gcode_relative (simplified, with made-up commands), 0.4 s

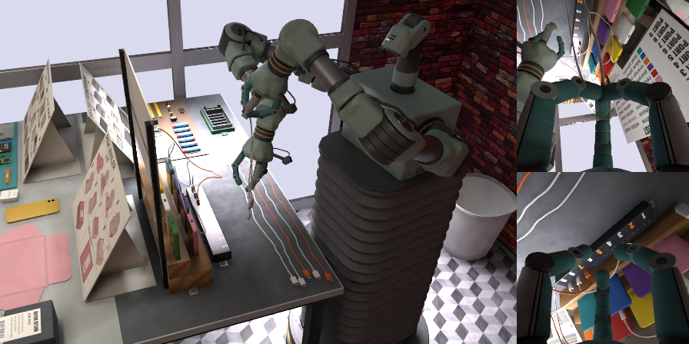R 428 -150 163, 36 8 -93, 91 20 37, 30, tips 0 -23 146, 20 12 147, -20 12 146. L 497 -29 479, 31 -36 -88, 80 60 4, 0, tips 0 6 134, 8 -5 133, -5 -3 134. Base. Camera 1034 944 1116, -41 -70 -59, -87 49 3

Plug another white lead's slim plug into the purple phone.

T1 G91 G1 X0.0 Y0.0 Z0.0 A0.0 B0.0 C0.0 S30.7
T2 G91 G1 X0.0 Y0.0 Z0.0 A0.0 B0.0 C0.0 S0.4
